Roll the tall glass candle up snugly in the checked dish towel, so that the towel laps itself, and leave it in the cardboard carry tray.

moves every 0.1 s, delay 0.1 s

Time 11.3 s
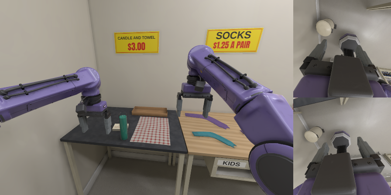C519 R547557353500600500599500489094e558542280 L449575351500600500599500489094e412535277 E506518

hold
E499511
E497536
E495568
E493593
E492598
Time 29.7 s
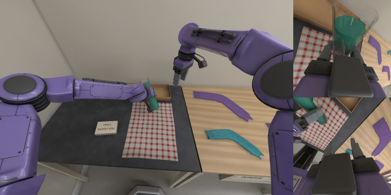C547 R544597366500600500568500573047e563531284 L508625370532572562590457504059e419556303 E504546

R502546508500476500494 L501506485484484493500
R502546508500477500500 L501506485484485493500
R501546508500477501495 L500506484484485493500
R501546508500477501500 L500506484484485493500
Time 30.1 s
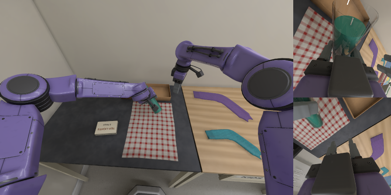C547 R544613369500600499544500590036e565537289 L508628365527581553583453530059e420557303 E504546

R502545507501477500495 L500507484484485493500
R502542507501478500500 L501506484484484493500
R501536506501481500500 L501506484484484494500
R501527504500486500500 L501505484484484494500
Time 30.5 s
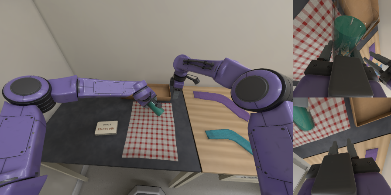C547 R545628371500600500518500598031e566546294 L508631360525588541571454554059e421559304 E504546

R501518503500491500500 L501505484485485493500
R500509501500495500500 L501505484485485493500
L501505484484485493500
L502505483484485493500
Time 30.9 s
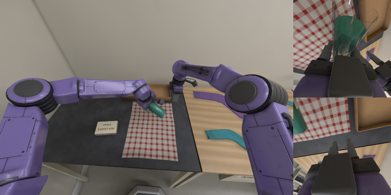C547 R545635373500600499507501600031e567551297 L509633355526592529556461574059e420561305 E504546

L502505483484485493500
L502505483484484493500
L502505484484484493500
L502505485484484493500
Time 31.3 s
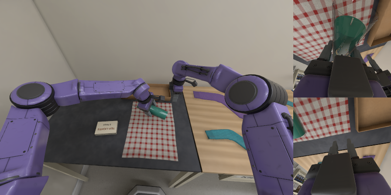C547 R545635373500600499507501600031e567551297 L509636349530594516537473589059e419565305 E504546

L502504485484485493500
L502505485484485493500
L502506485485486493500
L501512487488488495500
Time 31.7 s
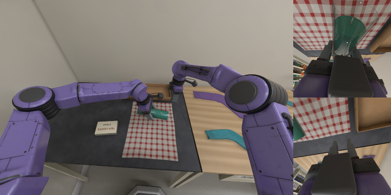C547 R545635373500600499507501600031e567551297 L510638344536593504518489598059e417569305 E504546

L501517490491491496500
L501524494494495498500
L500526497
L500523499
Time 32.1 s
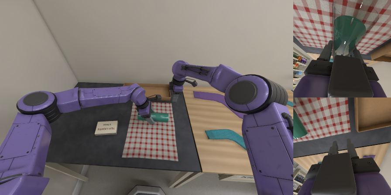C547 R545635373500600499507501600031e567551297 L511645341540591497508500600059e416574305 E504546

L500516499
L500508500
hold
hold
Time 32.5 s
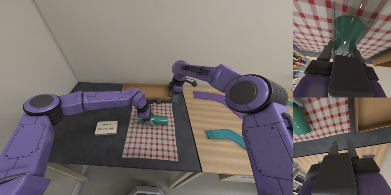C547 R545635373500600499507501600031e567551297 L511651341540591497508500600059e417578305 E504546

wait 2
L499500499
L499502499
L499505499
L500505500
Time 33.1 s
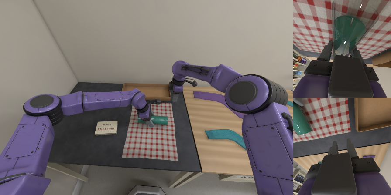C547 R545635373500600499507501600031e567551297 L511652341540591497508500600059e417579305 E504546

L500505500
L500504500
L500505499
L500498499
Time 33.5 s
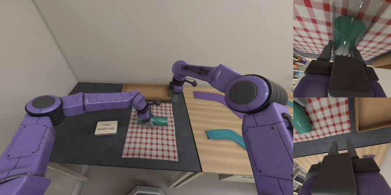C547 R545635373500600499507501600031e567551297 L511654341541591497508500600059e417579306 E504546

hold
hold
hold
hold
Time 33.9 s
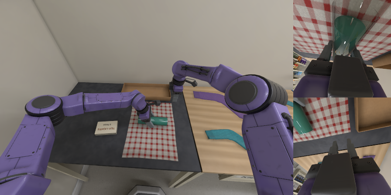C547 R545635372500600499507501600031e567551296 L511654341540591497508500600059e417579305 E504546

hold
hold
hold
L499498500500500500504
hold
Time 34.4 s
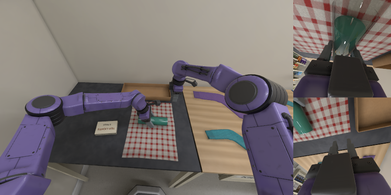C547 R545635373500600499507501600031e567551297 L511654341540591497508500600059e417579306 E504546

L500498500500500500524
L500491499
L500482499
L499468502
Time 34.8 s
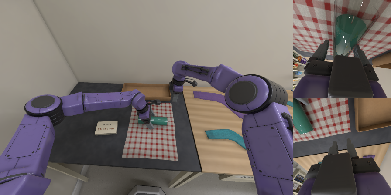C547 R545635373500600499507501600031e567551297 L511652341540591497508500600083e417579306 E504546

R499501500 L497459505500500502492
R497503500 L491462513500500504500
R495506500 L485471521500500507487
R493508501 L477486534501500511500
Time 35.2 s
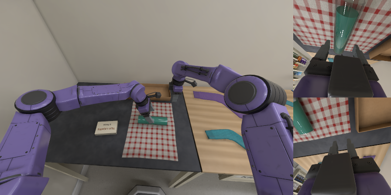C547 R544635373500600499507501600031e566552297 L509639344538592497507500600063e416573305 E504546

R491511502 L470498543501500514486
R490512503 L464508551501499517500
R489514502 L462513554501499518487
R489515502501500500500 L462516555502500518500
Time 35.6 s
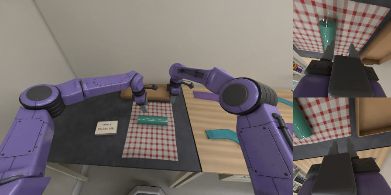C547 R541639373500600499507501600031e564554298 L498639358522597498507501600036e421568307 E504546

R490517503 L464518552502500517495
R492521504 L471522543502500514500
R494525505 L480526533502500511500
R497528505 L489529521
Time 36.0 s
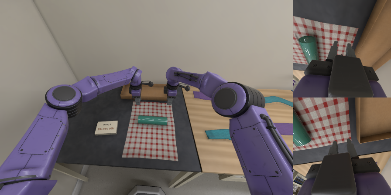C547 R538645374500600500507500600031e562559299 L487645375504600499507501600030e435571309 E504546

R499528505 L495529513501500503500
R500522504 L498524507
R500515503 L500516504
R500508502 L501508501
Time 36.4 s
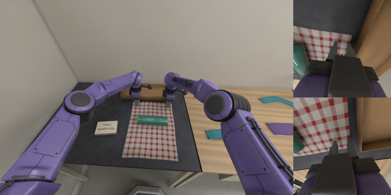C547 R538654376500600500507500600031e560567301 L485654380500600500507500600030e443578310 E504546

hold
L500501500
hold
hold
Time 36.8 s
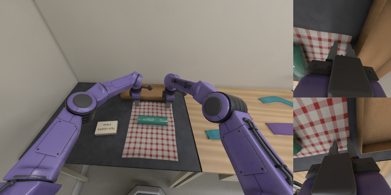C547 R538656376500600500507500600031e559569301 L485656380500600500507500600030e444580310 E504546

hold
R500501499 L500501498
R500502498 L500502497
R500503498 L500503497
R500504499 L500504498
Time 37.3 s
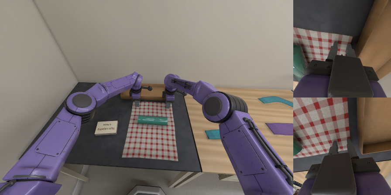C547 R538656376500600500507500600031e559569301 L485656380500600500507500600030e444580310 E504546

R500504500 L500504499
R500505500 L500505499
R500505500500500500497
R500505500499500500508 L500504500
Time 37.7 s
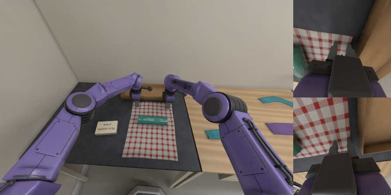C546 R538657376500600501507499600031e559570302 L485656380500600501507499600030e443580310 E504546

hold
R500504500
L500505500
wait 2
R500504500500500500490 L500504499499500500490
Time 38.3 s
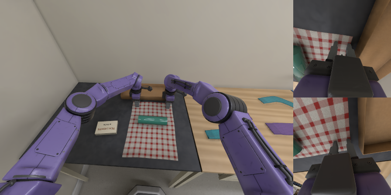C546 R538657376500600500507500600029e559570302 L485656380500600501507499600030e443580310 E504546

R500504498500500500490 L500504497499500500490
R500504496500500500490 L499504495499500500490
R500504495 L499504495500500500492
R500504494499500500493 L499504494500500500490
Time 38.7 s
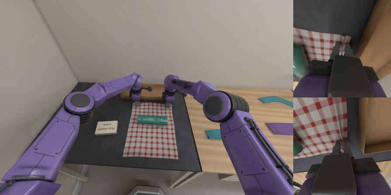C547 R538656375500600501507499600014e559568302 L485656379500600500507500600020e442579310 E504546

R500504494 L499504494
R500504494499500500495 L499505494499500500495
R500504494 L499505494499500500495
R500504495 L499504495
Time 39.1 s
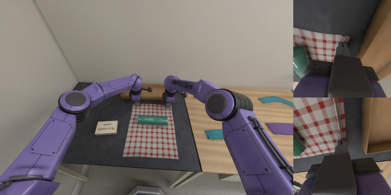C546 R537656373500600501507499600003e560565301 L485656377501600501507499600002e439578310 E504546

hold
hold
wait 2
R500501497 L500501498
R500496494 L499496495
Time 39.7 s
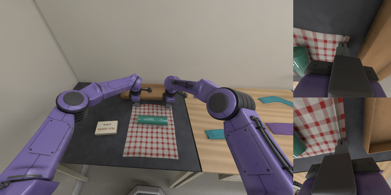C547 R537656373500600501507499600003e561564301 L485656376501600501507499600002e438577310 E504546

R499486489 L499486490
R499476484 L498476485
R499467477 L498467478
R498464471 L498465472
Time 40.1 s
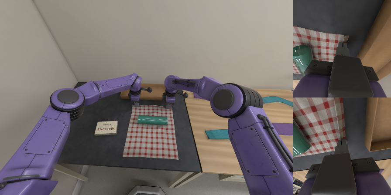C547 R537653369500600500507500600002e562558299 L485653373501600500507500600002e434574309 E504546

R498468465 L498468466
R497474461 L498474462
R497480456 L497481457
R496485453 L496486454
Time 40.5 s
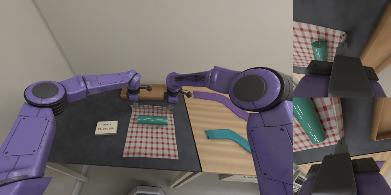C547 R536641357500600501507499600002e565539290 L484641361501600501507499600002e422563305 E504546

R496492452 L496493452
R496499453 L496499453
R497508457 L497508457
R497515462 L498515462
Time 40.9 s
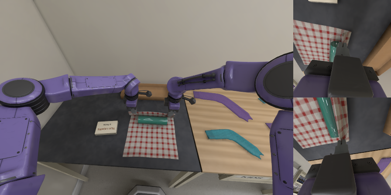C547 R535638343500600501507499600002e566531284 L483638347501600501507499600002e415559303 E504546

R498521469 L498521469
R498523475 L498523475
R499521482 L498521481
R499516486500500500510 L499517486499500500508
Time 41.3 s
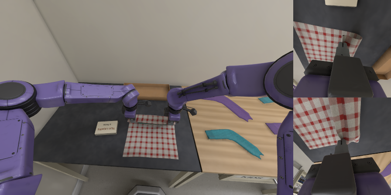C547 R534644331500600500507500600002e564528282 L482644335500600501507499600002e410561301 E504546

R500510490500500500508 L499510490
R500504493500500500508 L500504493500500500518
R500497494 L500497495
R500490496500500500511 L501491496500500500519
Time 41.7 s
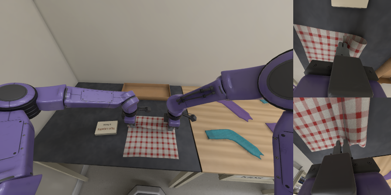C547 R534649327500600500507500600020e562528282 L482648330501600500507500600002e409562301 E504546

R504479497 L503481500
R510471499500500500518 L507474505500500500504
R521469500 L515475514
R532473500500500500526 L524481522500500500505
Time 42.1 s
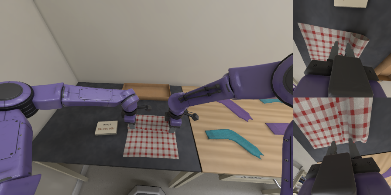C547 R536643326500600500507500600044e565525278 L483643330501600500507500600025e409560300 E504546

R545478501 L533491530
R552482501500500500518 L539498536500500500505
R552486501 L543501540
R545489500499500500506 L543502540500500500504
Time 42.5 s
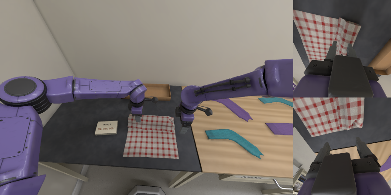C547 R549634326500600501507499600088e575520272 L492639340500600500507500600035e420559304 E504546

R533492500 L539502536
R522494501 L533502531
R511497500 L524501523
R504498500 L516501515
